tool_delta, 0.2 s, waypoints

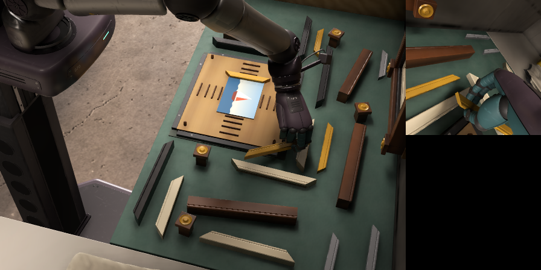R 228 985 841, 0 100 0, 28 -1 -96, 13, tips 15 31 124, 23 59 125, 6 59 126, -10 42 57, -22 42 51. Base. Camera 1043, 0 75 66, 100 0 0

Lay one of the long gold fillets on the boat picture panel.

R503418500500500458488t502521492i498489496m499490495r500501499l501499501
